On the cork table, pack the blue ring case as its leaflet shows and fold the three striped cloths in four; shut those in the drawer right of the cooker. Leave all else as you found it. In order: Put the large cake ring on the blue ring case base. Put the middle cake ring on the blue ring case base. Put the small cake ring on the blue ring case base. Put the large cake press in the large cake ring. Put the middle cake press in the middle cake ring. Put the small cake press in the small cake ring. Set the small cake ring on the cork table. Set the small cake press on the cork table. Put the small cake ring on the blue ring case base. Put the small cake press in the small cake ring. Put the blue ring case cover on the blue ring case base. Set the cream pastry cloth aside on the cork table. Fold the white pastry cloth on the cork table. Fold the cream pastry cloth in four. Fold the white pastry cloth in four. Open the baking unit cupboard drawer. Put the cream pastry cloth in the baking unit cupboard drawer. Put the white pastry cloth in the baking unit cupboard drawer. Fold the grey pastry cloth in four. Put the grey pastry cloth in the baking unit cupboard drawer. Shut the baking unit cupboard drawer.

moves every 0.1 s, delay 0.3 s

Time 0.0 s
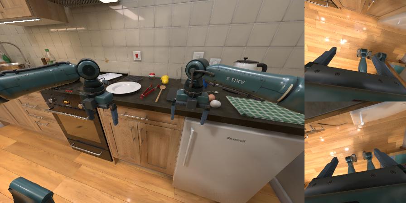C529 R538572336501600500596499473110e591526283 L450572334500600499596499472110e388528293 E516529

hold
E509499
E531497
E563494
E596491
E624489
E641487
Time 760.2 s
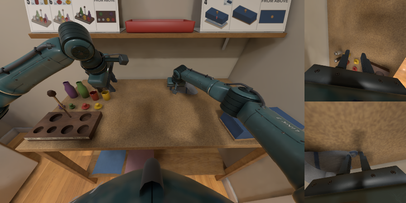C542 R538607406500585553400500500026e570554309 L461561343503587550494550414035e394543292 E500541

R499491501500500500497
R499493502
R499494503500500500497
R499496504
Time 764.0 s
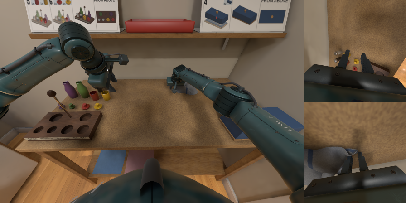C542 R538607409501585553400501500019e564554309 L461561343503587550494550414035e393543292 E500541

hold
hold
R498503499500500500497
hold
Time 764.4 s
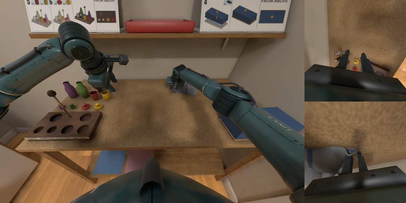C541 R538607409501585553400500501016e564553310 L461561343503587550494550414035e393543292 E500541

hold
R498502500
R498502500499500501493
R498502500499500501493
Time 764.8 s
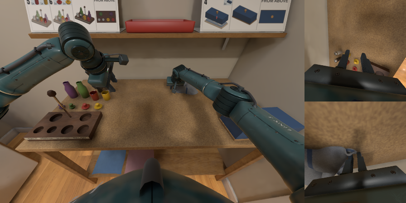C542 R538607409501585553400501501013e564554309 L461561343503587550494550414035e393543292 E500541

R499502499
hold
hold
hold
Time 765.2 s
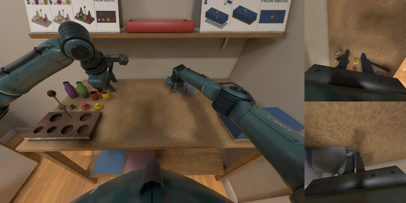C542 R538607409501585553400500501007e563553309 L461561343503587550494550414035e393543292 E500541

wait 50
R498497497
R497491495e511493499
R497487494
R497486494
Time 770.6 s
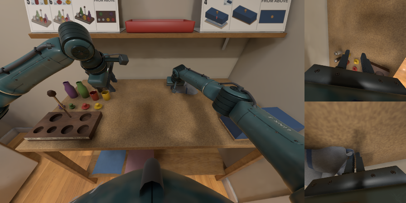C542 R538607409501585553400500501007e565553309 L461561343503587550494550414035e393543292 E500541

R497487494
R497487494
R497486494
R497487495
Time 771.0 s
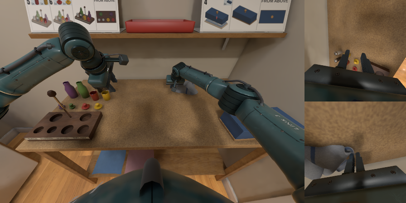C542 R537603406500585553400500501006e568551309 L461562343503587550494550414035e394543292 E500541

R498492497
R500498499
hold
hold
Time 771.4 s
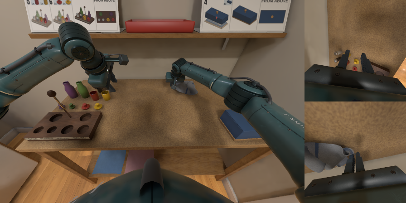C542 R535597404500585553400500501006e572549309 L461562343503587550494550414035e393543292 E500541

R499492493
R498483485
R499478481
R499479482
R498480482
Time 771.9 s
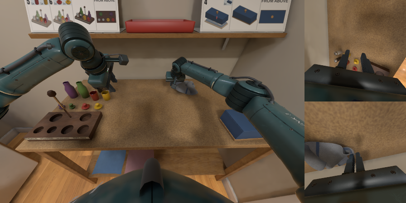C542 R535595402500585553400500501006e576547308 L461562343503587550494550414035e394543292 E500541

R498479482500500500500
R498479482e514487496
R497480483
R497481484499503500500
